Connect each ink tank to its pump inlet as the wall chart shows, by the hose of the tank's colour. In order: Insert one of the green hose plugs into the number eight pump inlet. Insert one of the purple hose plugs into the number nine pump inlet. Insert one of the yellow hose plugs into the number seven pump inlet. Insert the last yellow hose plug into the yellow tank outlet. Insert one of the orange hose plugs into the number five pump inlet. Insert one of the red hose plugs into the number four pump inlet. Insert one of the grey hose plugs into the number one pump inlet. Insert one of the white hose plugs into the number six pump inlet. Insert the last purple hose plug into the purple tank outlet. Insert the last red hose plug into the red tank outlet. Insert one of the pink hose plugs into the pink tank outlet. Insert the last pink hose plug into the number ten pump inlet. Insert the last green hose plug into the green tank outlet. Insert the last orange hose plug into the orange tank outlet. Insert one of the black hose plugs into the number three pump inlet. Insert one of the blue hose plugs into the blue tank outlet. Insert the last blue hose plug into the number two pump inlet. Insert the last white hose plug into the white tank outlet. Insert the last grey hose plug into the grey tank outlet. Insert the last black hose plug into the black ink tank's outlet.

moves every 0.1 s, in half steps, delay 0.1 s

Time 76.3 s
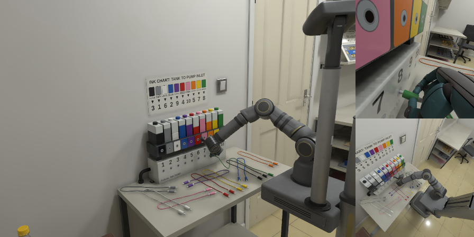C516 R540660610469580551585500553000t514531590i515551592m505538553e598580560

hold
hold
hold
R503500497
R505500495
hold
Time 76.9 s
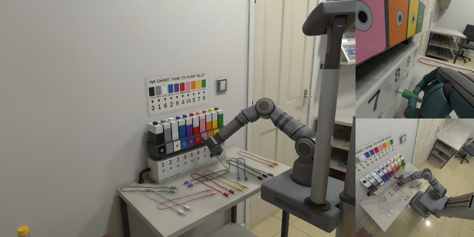C516 R541660609469580551585500553000t515531590i515551592m505538553e599580561

R502498500
hold
hold
R500502502t503521485
R499502504
R498502507
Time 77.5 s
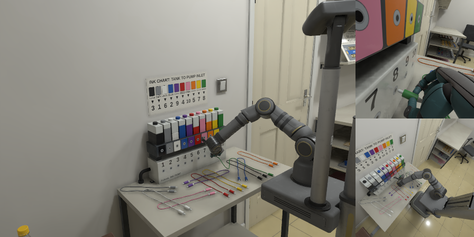C516 R541660608469580551585500553000t514531590i515551592m505538553e599579561

R498500507
R498500507
R498500507
hold
hold
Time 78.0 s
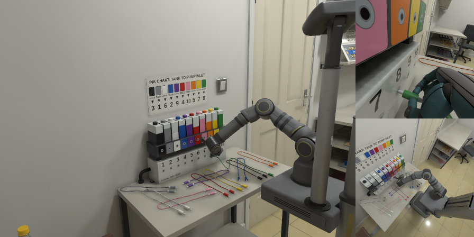C516 R541661609469580551585499553000t514531590i515551592m505538553e598580561

R499498502
hold
hold
R495498503
R491498506
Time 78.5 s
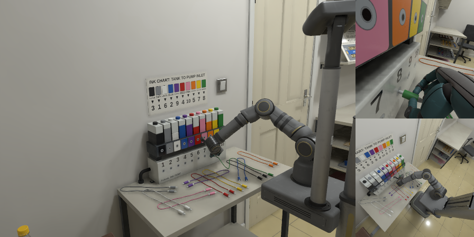C516 R541661610469580551585500553000t514531590i515551592m505538553e598581561

R488498511
R485500514
R484500516
R482500517
R484500516
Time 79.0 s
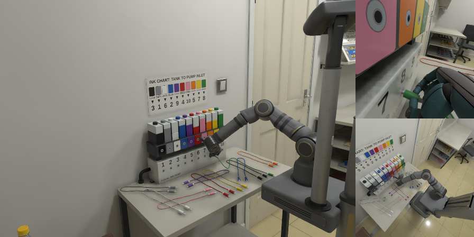C516 R539661611469580551585500553000t512532589i515552592m505538553e597582561

R487500514
R500500500t506519487i505478484
R509498494
hold
R504500499
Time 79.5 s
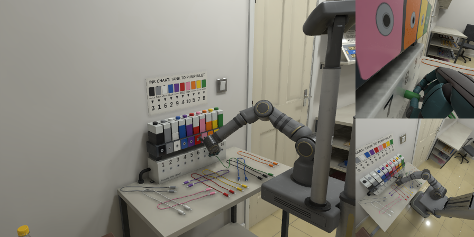C516 R539660612469580551585500553000t512533589i515552592m505538553e597582561

hold
hold
hold
Rt502511494i502488494
Rt500501500i500499500
Rt500499500i500501500
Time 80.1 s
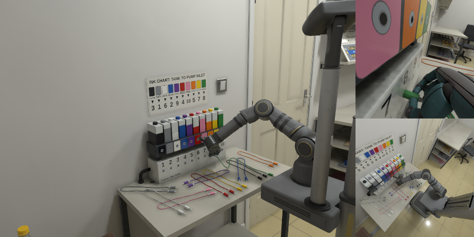C516 R539660612469580551585500553000t513532590i515552592m505538553e597582561

Rt500498500i500502500
R500500502t500498500i500502500
Rt500497500i500502500
Rt500493500i499504499m500499503
Rt501494500i499503499m500500505
Ri499500499m500500505
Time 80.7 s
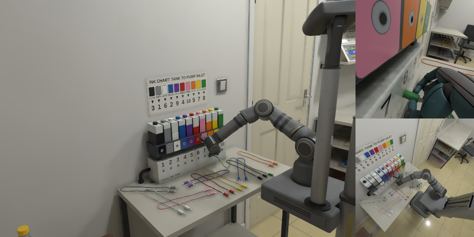C516 R539661612469580551585500553007t513528590i515555593m505538553e597582561

Ri500499500m500500505
Rm500500504
Rm500499504
R505486495
R513464484
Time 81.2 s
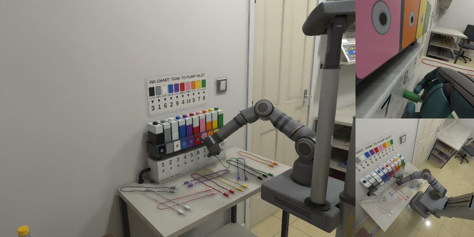C516 R539660612469580551585500553011t514524590i514556592m505537560e597582561

R511448468502490500500
R496446451504472499500
R473462441508450500500
R450482438510434500500
R448498449510438500500
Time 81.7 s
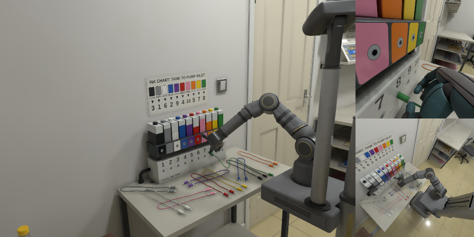C516 R538651604461579547576498565010t514524590i514556592m505536562e602572557

R466502469506462500500
hold
hold
R502500501
hold
R487502489502486501500t500494501i499505500
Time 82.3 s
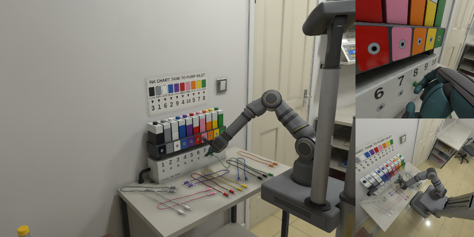C516 R531651597449577539555494583010t514524590i514556592m505536562e603569555

R459502469507460502500t500489501i499511499
R434504449509436504500t499487503i498515503
R420504437512424505500t499484508i499517509e503500503
R418506434510422508500t500484512i500515513
R418508434511420510500t502486510
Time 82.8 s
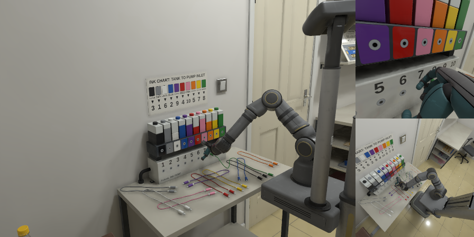C516 R521652589438574525527491596032t513510594i512572596m505536562e603569554

R420512437509420510500t500493506i500504504
R423516439507420513500i500501501
R431528445505426511500t499499500
R439544453503434512500t499499500
R457556467502450510500
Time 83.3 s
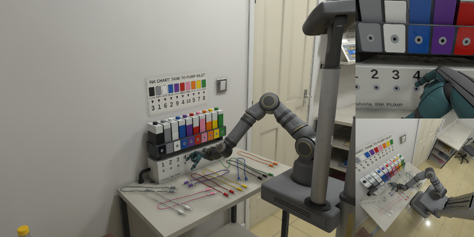C516 R503655573428569488469484594050t513497605i513582605m505536562e602575560

R475560482501470506500
R490548492501486504500e498560532
R498528499e500536518
R500510502499498502500e504514509
Re500502502
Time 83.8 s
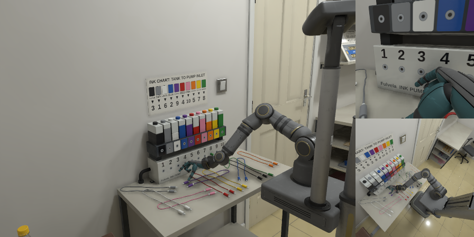C516 R497666568430566472449481584051t512496604i513582605m505536562e601589568

R500498500
hold
hold
R500508502
R500520502
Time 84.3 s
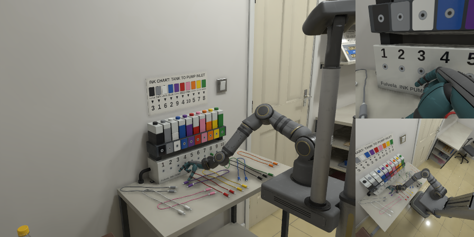C516 R497666568430566472448481584051t512496604i513582605m505536562e601589568

R502528501
R502528500
R503518497
R505508495
R508500490
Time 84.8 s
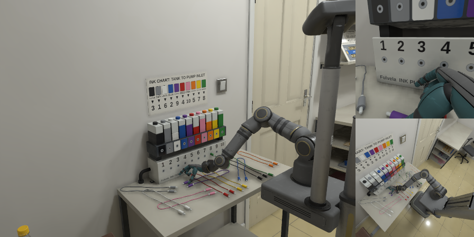C516 R497671568430566472448481584051t512496604i513582605m505536562e600593569

R509500487
R512500483
R514500480
R515498478
R513496478
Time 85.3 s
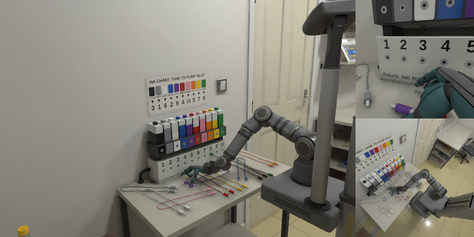C516 R499672564430566472448481584051t513496605i513582605m505536562e600592569

R509486485
R503476495
R500476502
hold
hold
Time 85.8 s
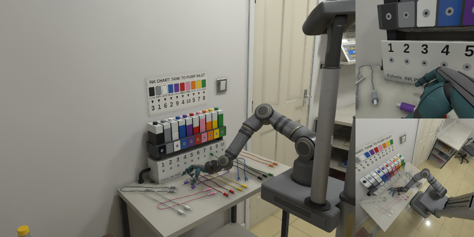C516 R500669562430566472448481584051t513496605i513582605m505536562e601589568

R500498502
hold
hold
hold
R501498504492500494500t500503498i500495495
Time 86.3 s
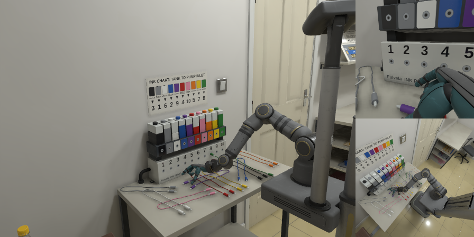C516 R500668562430566472448481584051t513496605i513582605m505536562e601588568

R501498506483500488500t500508494i500489488
R502498508475500483500t500512487i500489486
R502500508475500483500t500511487i500491490
R502502508483500490500t500510491i501490496
R501506504t500509496i501490499
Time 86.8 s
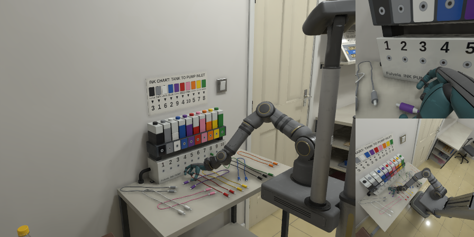C516 R501668563436567464447496585032t513508594i513569592m505536562e602586567

R502508501t501511499i500495500
R500510500t501504500i501495500
R500510502
R500510502
Rt500501500
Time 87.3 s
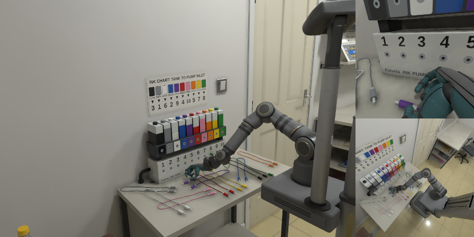C516 R501670563437567461447500585017t514518591i514558591m505536562e602587568

Ri500499500
R502500500t501503500
Rt500501500i500498500
Rt500505498i500494498m500500498
R500500500t500501500i500499500m500501500
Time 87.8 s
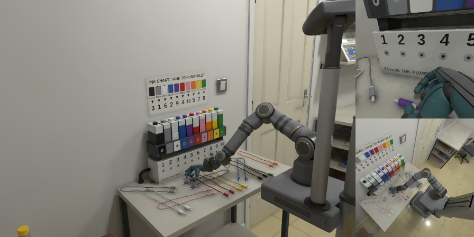C516 R501671563437567461447500585013t514520591i515556591m505536562e602587568

R495506497500500498500t500501500i500502500m500500501
R490512492501500496500
R487518491
R490520492
R495518497500502500500
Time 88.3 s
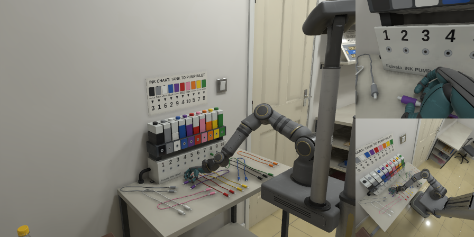C516 R499674562438569462447500585012t514522590i515557591m505536563e599588567

R498516499
R500510500
R500506500
hold
R500502500
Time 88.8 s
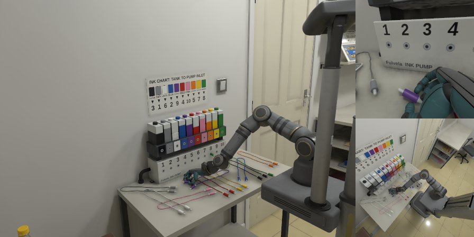C516 R498676561438569462448500585012t514522590i515557591m505536562e598591567

Rm500501501
hold
hold
Rt500502500i500498500m500500501
Rt500505500i500496500
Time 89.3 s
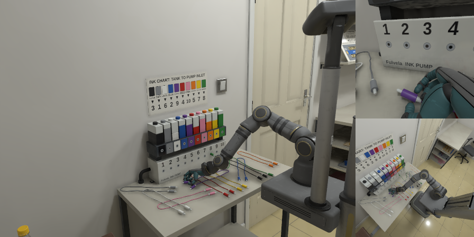C516 R498676561438569462448500585012t514522590i515557591m505537562e598591567

Ri500496501
Ri500496501
Ri501495500
Ri501495500
Rt501501500i501495500
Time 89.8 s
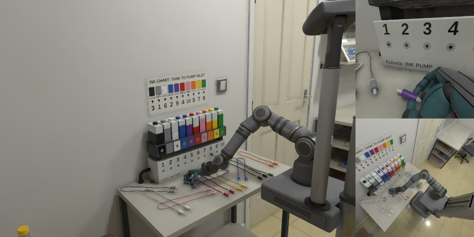C516 R498676561438569462448500585005t514527590i515551592m505537562e598591567

Rt500499500i500498499
Rt501506497i501493496m500500498
Rt501512494i502488492m500500497
Rt502514493i503486492
Rm500500497
